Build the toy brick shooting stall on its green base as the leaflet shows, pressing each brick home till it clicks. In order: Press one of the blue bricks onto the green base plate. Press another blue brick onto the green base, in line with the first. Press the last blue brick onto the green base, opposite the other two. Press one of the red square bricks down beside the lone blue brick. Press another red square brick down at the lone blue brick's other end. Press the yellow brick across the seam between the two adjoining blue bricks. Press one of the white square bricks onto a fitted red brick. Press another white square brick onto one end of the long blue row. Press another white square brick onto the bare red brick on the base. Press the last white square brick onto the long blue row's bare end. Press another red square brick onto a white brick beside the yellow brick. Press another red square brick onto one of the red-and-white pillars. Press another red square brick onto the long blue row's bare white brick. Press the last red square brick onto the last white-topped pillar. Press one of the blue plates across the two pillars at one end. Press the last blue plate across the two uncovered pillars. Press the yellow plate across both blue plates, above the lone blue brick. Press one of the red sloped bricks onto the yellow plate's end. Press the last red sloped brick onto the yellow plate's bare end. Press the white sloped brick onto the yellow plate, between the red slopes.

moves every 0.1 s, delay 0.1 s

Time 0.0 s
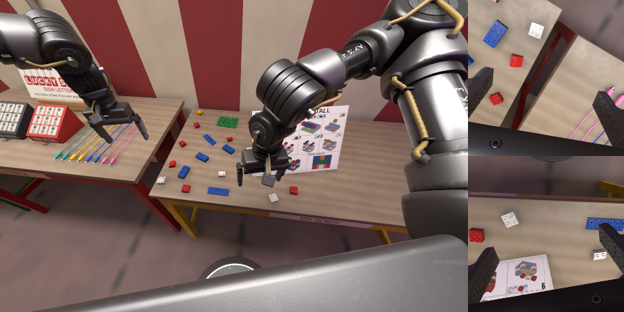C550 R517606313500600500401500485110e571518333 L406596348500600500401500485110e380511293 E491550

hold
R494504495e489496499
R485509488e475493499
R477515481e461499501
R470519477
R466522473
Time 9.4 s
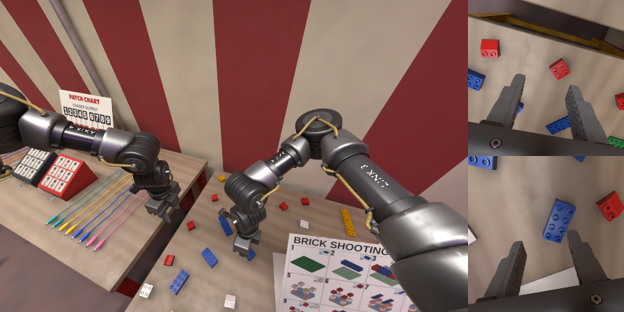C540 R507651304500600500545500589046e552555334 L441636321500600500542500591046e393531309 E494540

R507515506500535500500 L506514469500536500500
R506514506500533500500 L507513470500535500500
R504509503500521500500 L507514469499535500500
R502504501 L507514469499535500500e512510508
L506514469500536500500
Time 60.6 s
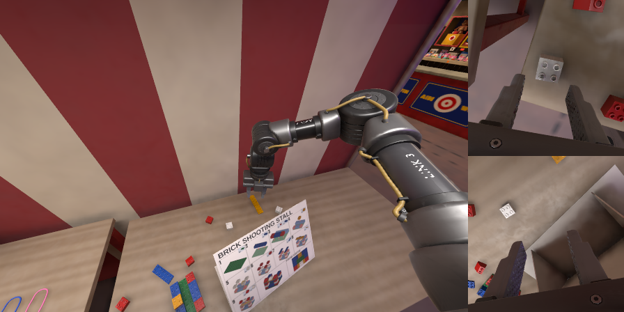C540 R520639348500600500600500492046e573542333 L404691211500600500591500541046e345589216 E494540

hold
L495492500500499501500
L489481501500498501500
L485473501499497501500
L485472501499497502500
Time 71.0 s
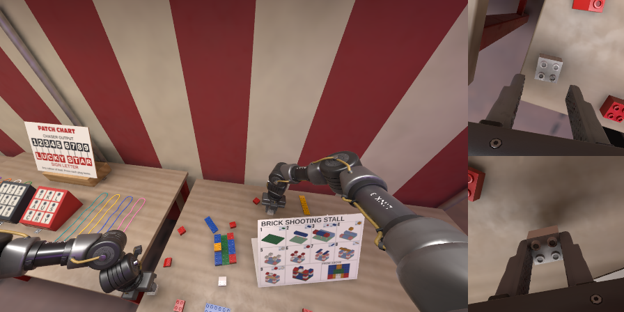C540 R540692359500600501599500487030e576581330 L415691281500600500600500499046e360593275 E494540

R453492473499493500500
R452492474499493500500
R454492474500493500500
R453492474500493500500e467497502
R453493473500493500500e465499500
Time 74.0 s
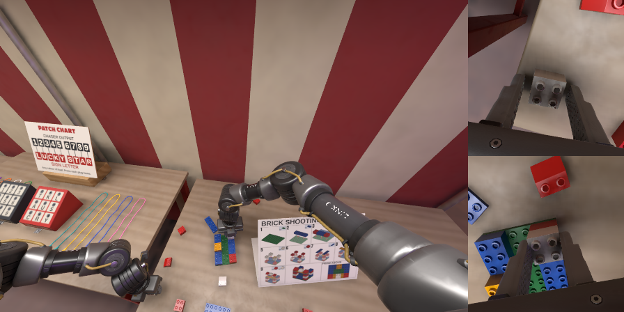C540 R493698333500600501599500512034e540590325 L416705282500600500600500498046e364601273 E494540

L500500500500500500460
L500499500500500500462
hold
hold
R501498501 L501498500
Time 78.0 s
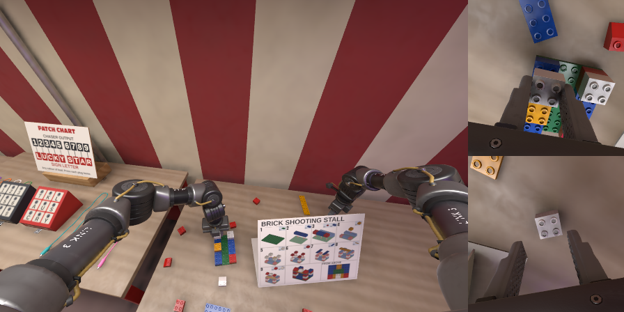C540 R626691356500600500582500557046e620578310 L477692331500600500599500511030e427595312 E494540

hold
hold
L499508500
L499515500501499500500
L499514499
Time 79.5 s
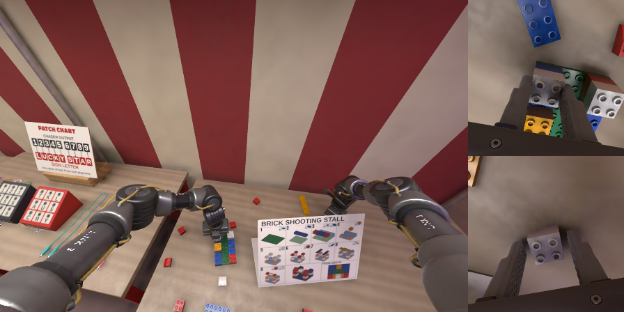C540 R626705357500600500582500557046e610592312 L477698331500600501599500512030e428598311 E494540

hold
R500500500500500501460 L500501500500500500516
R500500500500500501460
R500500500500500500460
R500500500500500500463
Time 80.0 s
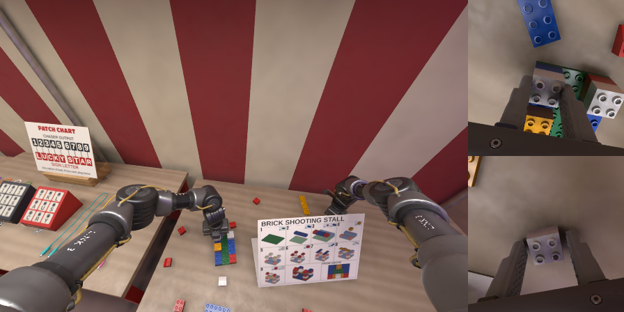C540 R626705357499600500582501557031e611592312 L477698331500600501599500512043e428598311 E494540

hold
hold
R499498499 L499498500
R496487495 L497486500500499500500
R490475491 L491474501499497499500
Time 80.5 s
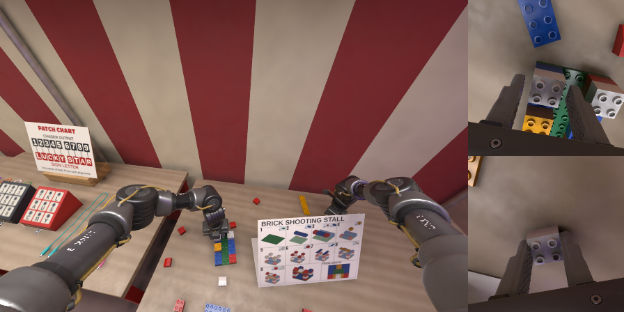C540 R625703356500600500582500557030e613589311 L477696330500600501599500513046e427597311 E494540

R475470489 L477471505499491499500
R459473488500500500500 L461477507499485500500
R449482490 L451487510499483500500
R444490493 L446496511499482500500
R443495495 L445502512500482500500
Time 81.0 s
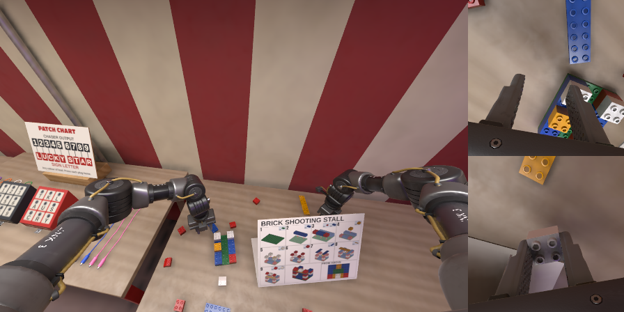C540 R605692351500600501582500557030e621578311 L458686335500600500593500536046e409592311 E494540

R443496494500502500500 L446504512500482500500
R443496494500505500500 L449505511500483500500
R444495493500507500500 L453505509500484500500
R443495494499509500500 L463508507500487500500
R443496494499509501500 L474511505500490500500
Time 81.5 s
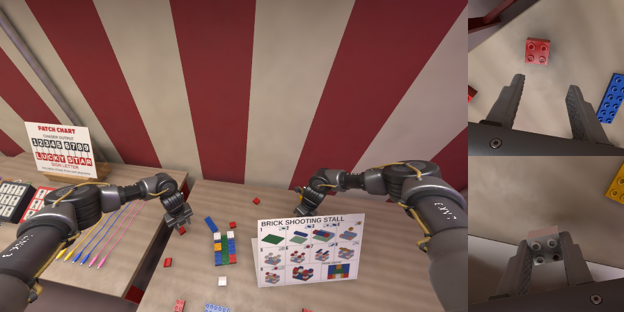C540 R573689348500600500588500548030e611580317 L431690340501600500578500563046e393591304 E494540

R443497494500509501500 L487508503
R445496495500509500500
R443495494500509500500
R444495494500509500500
R443496494500509500500e457505514
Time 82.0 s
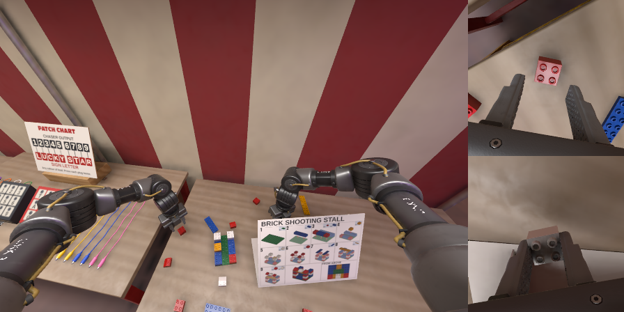C540 R546687345500600501594500534030e593584324 L429691341500600500576500565046e391592303 E494540

R444496495499509500500 Le500497502
R443496494500509500500
R445496493500509500500
R445497488500509500500
R446497483500509500500
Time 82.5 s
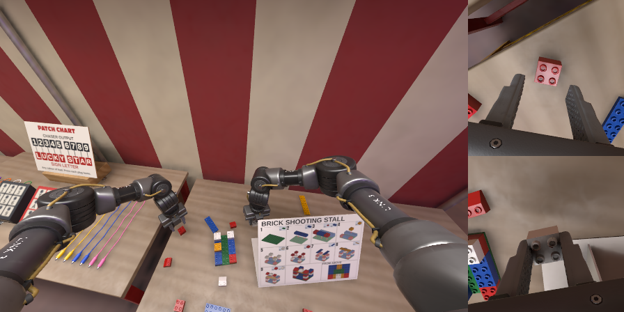C540 R517685341500600500598500518030e569587329 L429691341500600500576500565046e391591304 E494540

R450500475500506500500
R455502467500503500500
R465502458
R475500452e476504496
R489501450e484500498
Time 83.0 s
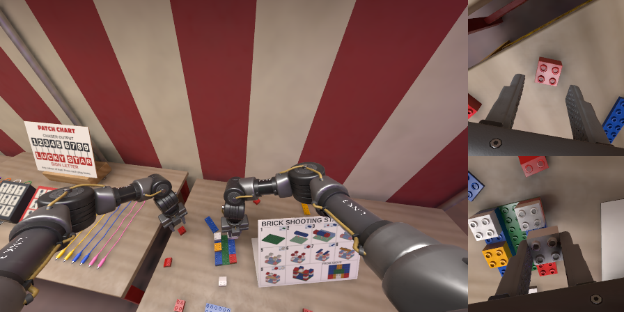C540 R496686323500600500599500512030e551592326 L429691341500600500576500565046e391591304 E494540

R500505454
R504513469
R503520485
R501515496
R500506499
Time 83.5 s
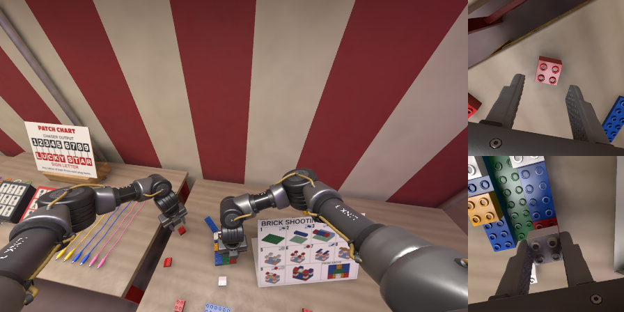C540 R496692309500600500599500512030e549597324 L429691341500600500576500565046e391591304 E494540

hold
hold
hold
hold
R501508500
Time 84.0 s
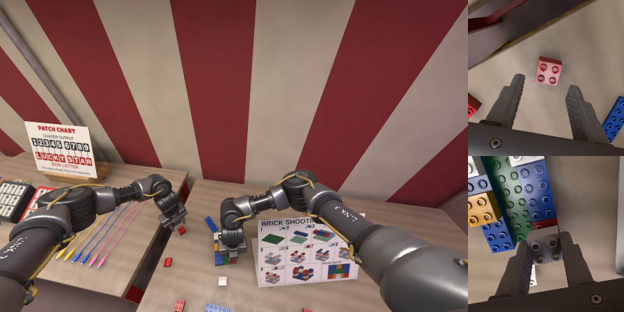C540 R496692309500600500599500512030e549597324 L429691341500600500576500565046e391591304 E494540

R501516500
R501515499
R500509500
R500505500
R500505499
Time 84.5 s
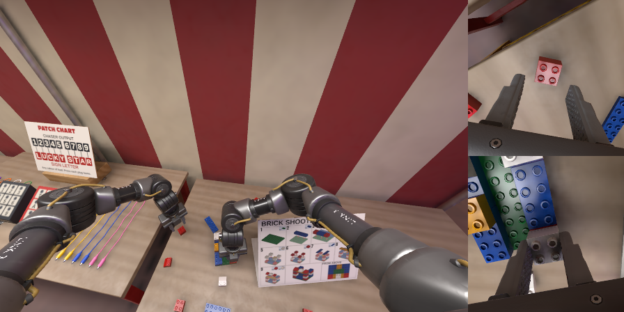C540 R496697309500600500599500512030e549600322 L429691341500600500576500565046e391591304 E494540

R501509499
R501512500
R501510500
R501506500
R501501500
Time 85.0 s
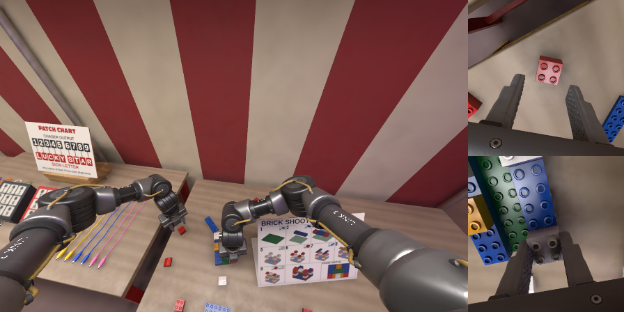C540 R496698309500600500599500512030e549601322 L429691341500600500576500565046e391591304 E494540

hold
hold
hold
R500501499500500500516
hold
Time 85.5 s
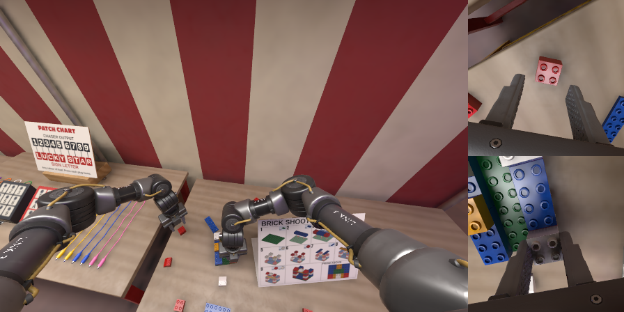C540 R496698309500600500599500512030e549601322 L429691341500600500576500565046e391591304 E494540

hold
R500500500
R500497500
R501485497
R501474491
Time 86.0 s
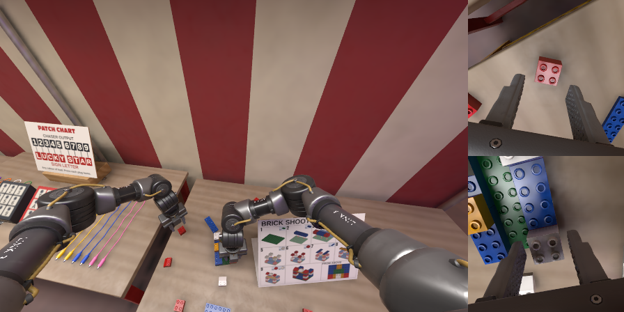C540 R496696308500600500599500512046e549600322 L429691341500600500576500565046e391591304 E494540

R502478475500499500500
R504490459500497500500e489497500
R512501449500495499500e487501497
R520506450500495499500e493508494
R528506452500495500500e503515492
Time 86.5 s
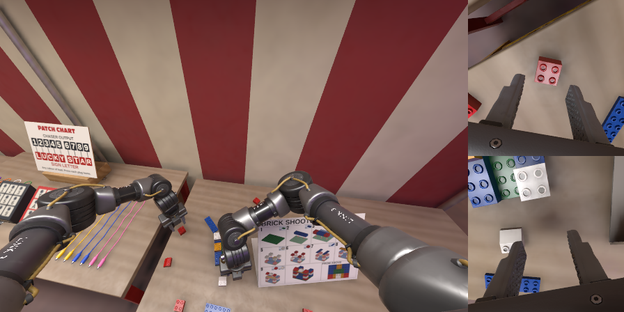C540 R503692286500600501598500519046e547599322 L429691341501600500576500565046e392591304 E494540

R535504455499494500500
R540501460499495500500
R543499462500496500500e510513494
R544496463e499505497
R544494466500499499500e496504496
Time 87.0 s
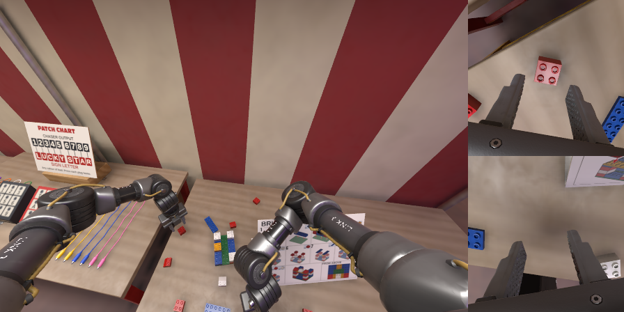C540 R521691267499600501597501525046e550606319 L429691341500600500576500565046e391591304 E494540

R542492470e496507494
R540493473e488506494
R533500480e492507494
R523506487
R512506493
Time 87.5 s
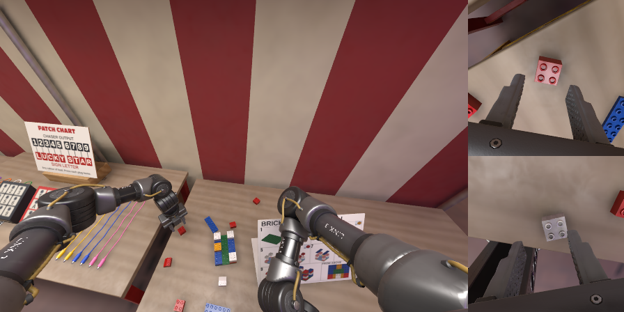C540 R540690255500600500597500525046e549610316 L429691341500600500576500565046e391591304 E494540

hold
hold
hold
hold
hold
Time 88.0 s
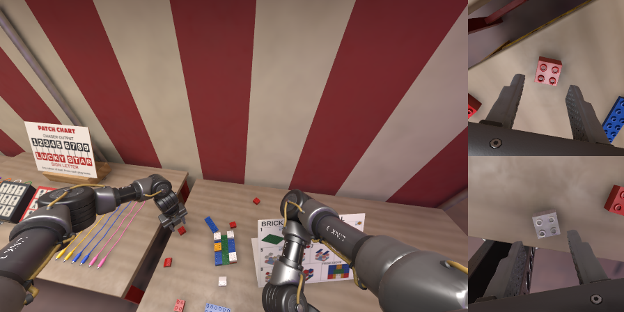C540 R541691255500600500597500525046e550611316 L429691341500600500576500565046e391591304 E494540

R500511500
R500522501e544514493
R501526502e556518488
R501524502e553517484
R500520501e541514485
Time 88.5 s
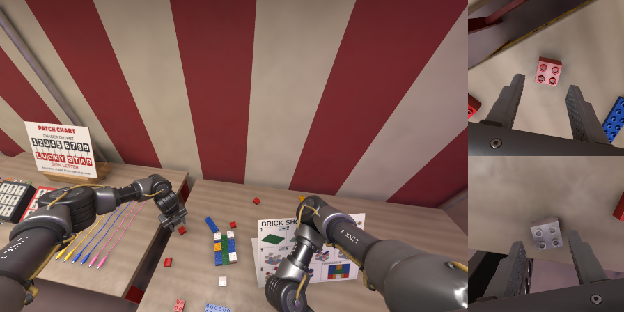C540 R541701255500600500597499525046e568617311 L429691341500600500576500565046e391591304 E494540

R500515500e529509488
R499508500e517505493
Re508501498
hold
hold
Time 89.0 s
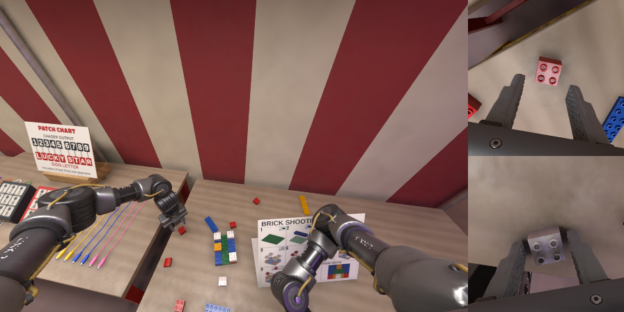C540 R541705255500600500597500526046e576620308 L429691341500600500576500565046e391591304 E494540

R500500500500500500460
R500500500500500500460
R500500500500500500460
R500500500500500500468
R500497500
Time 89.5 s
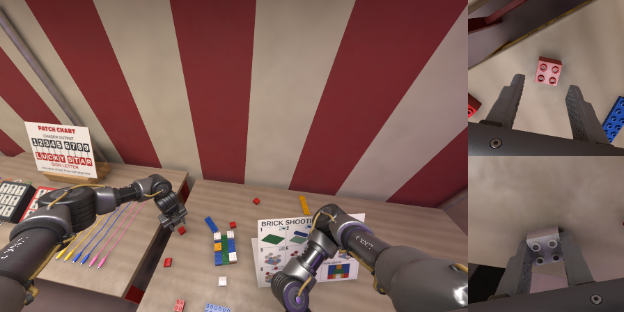C540 R541705255500600500597500525030e576620308 L429691341500600500576500565046e391592304 E494540

R497486502e492500503
R492474506500501500500e474493512
R481469516500502500500e454479524
R470471526e443463532
R463478533500502499500e453459529
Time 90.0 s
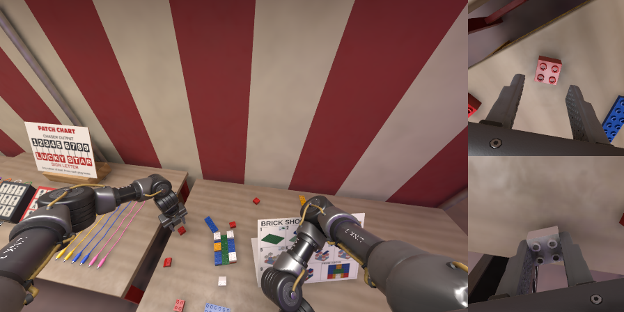C540 R531692263499600500597501524030e561611316 L429691341500600500576500565046e391591304 E494540

R460485536500502499500
R458488536500503500500
R459489535500503500500
R458489536
R457490536500502501500
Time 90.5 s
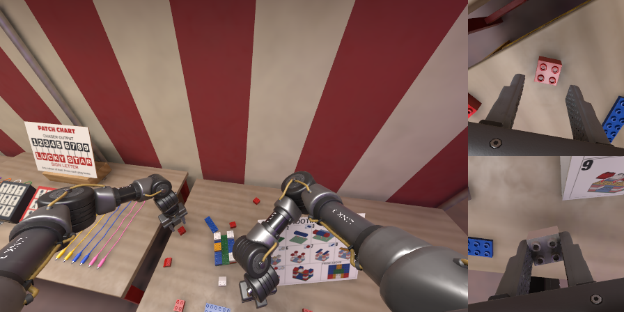C540 R512686280500600500598499519030e548596324 L429691341500600500576500565046e391591304 E494540

R457489536500503501500
R458490537500503501500
R458491537500502500500
R459494536501502500500
R462505532501503501500
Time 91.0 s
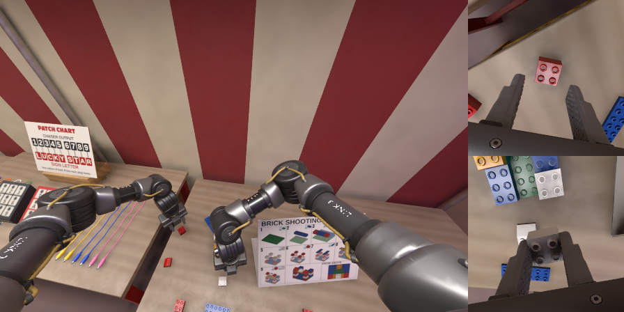C540 R487682301500600500599500515030e538588325 L429691341500600500576500565046e391591304 E494540

R468516527
R480524517
R492525508501501500500
R499517501
hold
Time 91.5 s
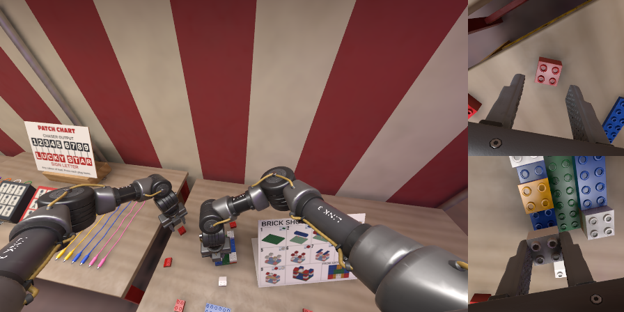C540 R480692307500600500599500512030e532593321 L429691341500600500576500565046e391591304 E494540

hold
R501500500
R501502500
R501509500
R500516500
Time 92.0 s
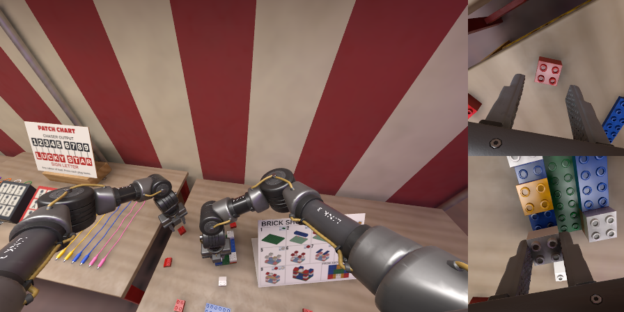C540 R481693307500600501599500512030e532594321 L429691341500600500576500565046e391591304 E494540

R500514500
R500509499 L500502500
R500505500 L501510500500499500500
R500505500 L503520500
R500508500 L503525500500499501500
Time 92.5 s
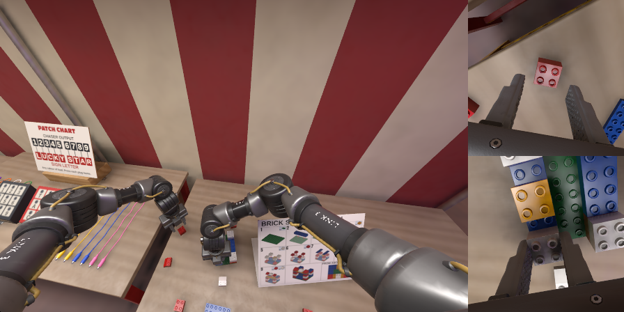C540 R480698307500600501599500512030e531597319 L430696341500600500575500566046e393594304 E494540

R500511500 L502525500
R500506500 L500521501
R500502500 L500516501
R500501500 L499509501
hold
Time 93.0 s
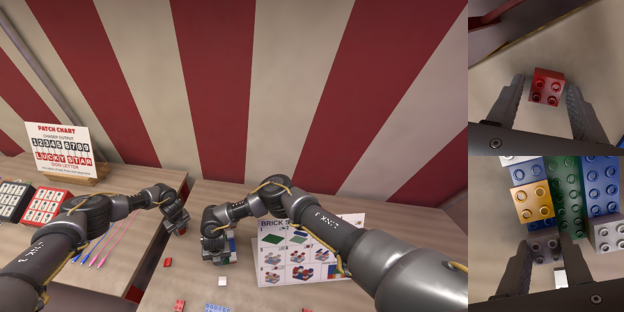C540 R480698307500600501599500512030e531597319 L430705341500600500575500566046e399599303 E494540

hold
hold
R501501500500500500516 L500500500500500500460
L500500500500500500460
L500500500500500500460
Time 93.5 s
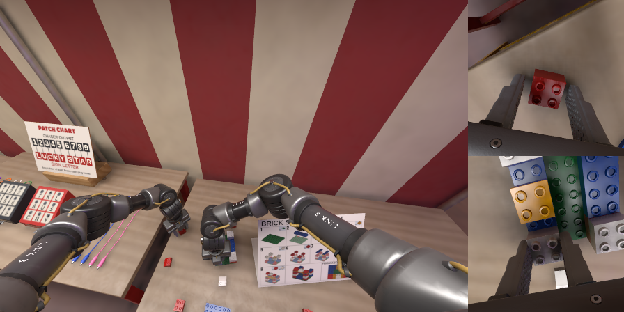C540 R480699307500600501599500512034e531597319 L430705341500600500575500566044e398600303 E494540

L500500500500500500460
L500500500500500500469
hold
R500497499 L501497500
R502485496 L504485499500502500500
R507473492 L510472498500506500500
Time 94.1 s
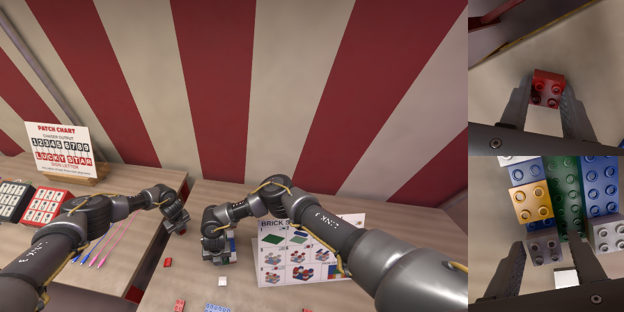C540 R481698307500600501599500512046e532596320 L430704341500600500575500566030e397598303 E494540

R517471481499500500500 L524466495500511500500
R527476469499501500500 L538468492500515500500
R534485461500505500500 L548474490499518500500
R538492458500509500500e511499503 L554479489499519500500
R540497459499513499500e510500503 L555483488500519500500
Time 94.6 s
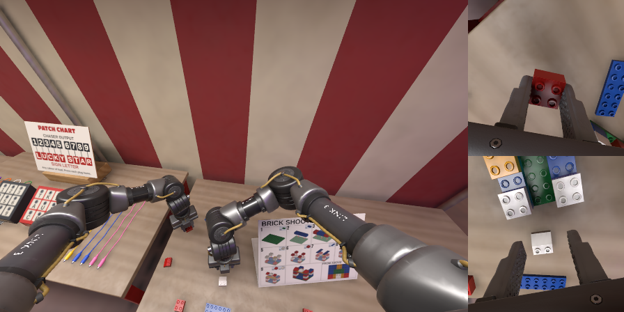C540 R494686291499600501600501506046e540593324 L450688337500600500590500543030e403591309 E494540

R543498462499516499500e512504501 L554485488500518500500
R547499466499518499500e514503502 L551489489500517500500
R551499473500518500500e519501503 L549494490499516500500
R554499481500512500500 L536505493500512500500
R556500486 L522514496500507500500
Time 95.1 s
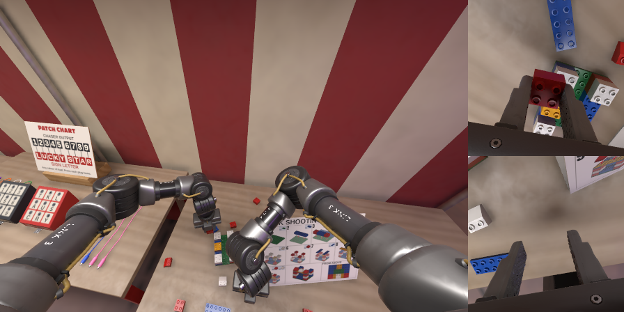C540 R519685276499600500598501478046e550595325 L475684332500600500599500515030e423591314 E494540

R555501488499502499500 L509513498
R555502487e556514493 L502505499500501499500
R554504485
R554505484
R552506484e586514467
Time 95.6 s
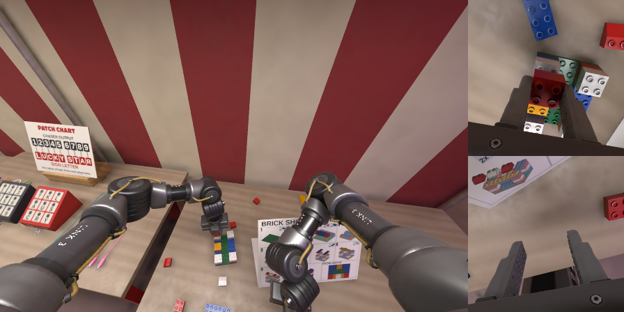C540 R545686269500600500597500476046e581601320 L477687331500600500599500512030e425592313 E494540

R548508485
R537511488
R525511492
R512507496
hold
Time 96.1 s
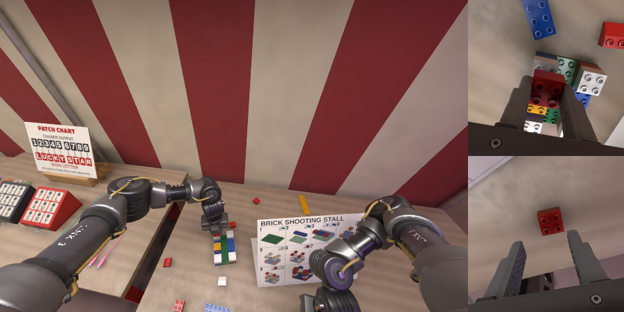C540 R565691263501600500597499476046e615603301 L477687331500600500599500512030e425592313 E494540

hold
hold
L500509500
L500516500
L499515499
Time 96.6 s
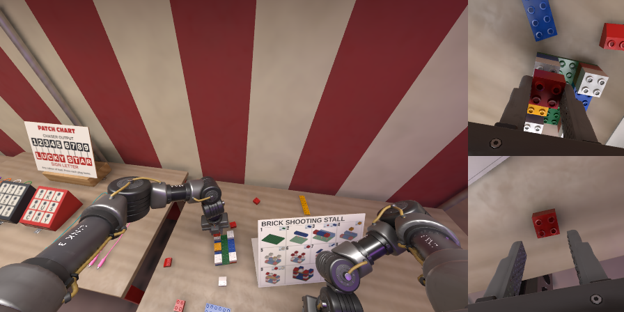C540 R565691263500600500597500476046e616603301 L477690331500600500599500512030e426594313 E494540

R500502500 L499509500
R500511501 L499506500501500500500
R500520502 L500505500
R501524502 L500509499
R501524502501500501500 L500512499
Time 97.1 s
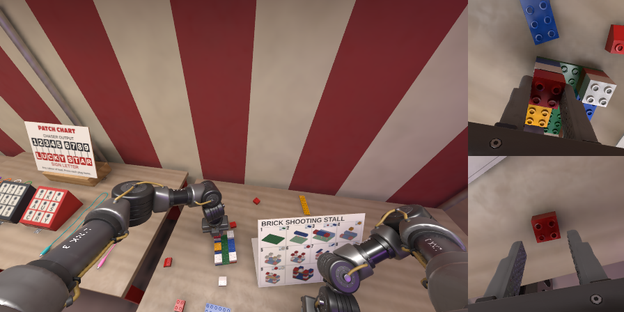C540 R565697264501600500597499476046e619606296 L477693332500600500599500512030e427596312 E494540

R500521503 L500509499
R500516502 L499506499
R499508502 L499505499
hold
hold
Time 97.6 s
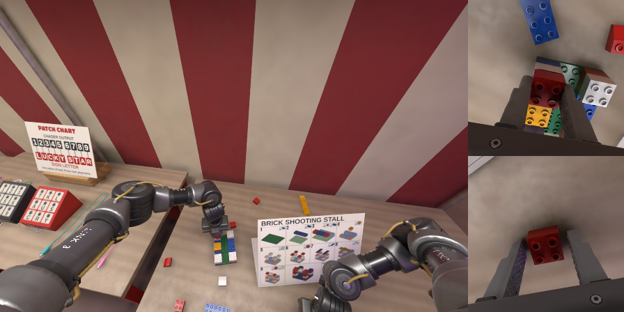C540 R565705264500600500597500476046e621608291 L477692331500600500599500512030e427596312 E494540

hold
L500500500
R500500501 L500496499
hold
L499498499501500500500
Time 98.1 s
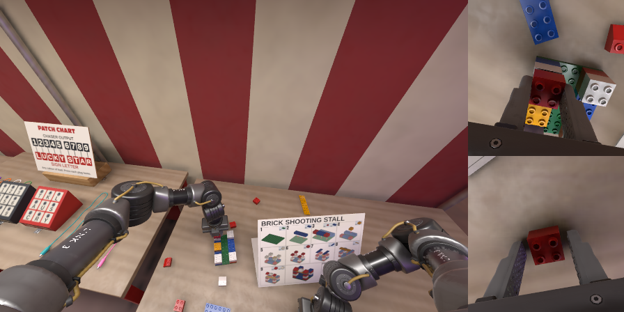C540 R565705264500600500597500476046e622608290 L477692331500600501599500512030e426595312 E494540

L499502500
L500504500
L500505500
L500505500
L499508500
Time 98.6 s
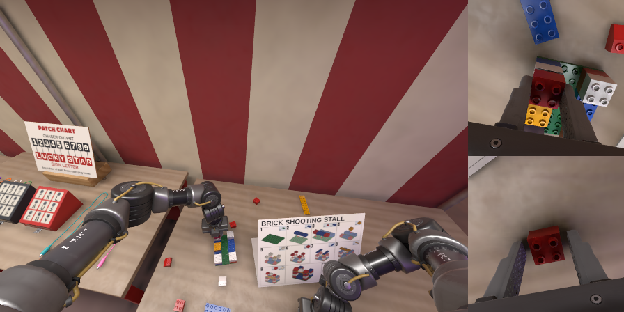C540 R565705264500600500597500476046e622608291 L477693331500600501599500512030e426596312 E494540

L499511500
L499507500
L499502500
L499501500
hold
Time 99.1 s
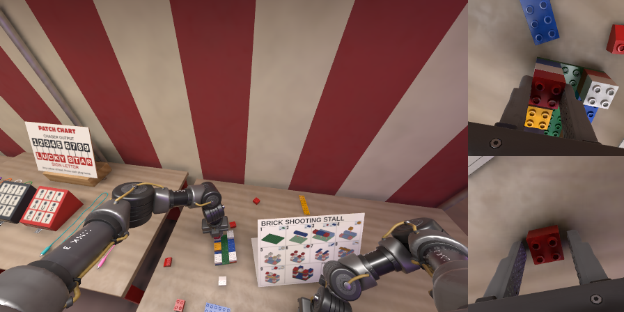C540 R565705264500600500597500476046e622608291 L477693331500600501599500512030e426596312 E494540

hold
R500500500500500500460 L500501500500500500516
R500500500500500500460
R500500500500500500460
R500500500500500500462
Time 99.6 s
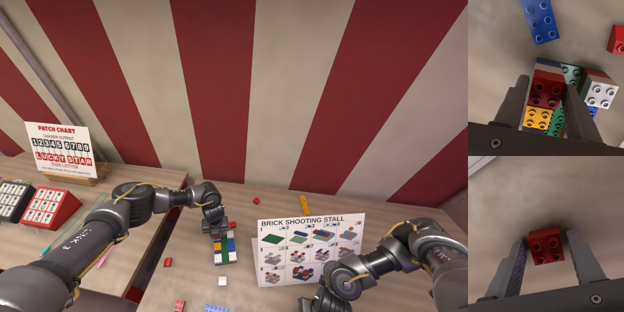C540 R565705264500600500597500476031e622608290 L477694331500600501599500512046e426596311 E494540

hold
hold
R498498500 L499498499
R492487501 L498487496
R484476503499500500500 L496476492499501500500e490485506
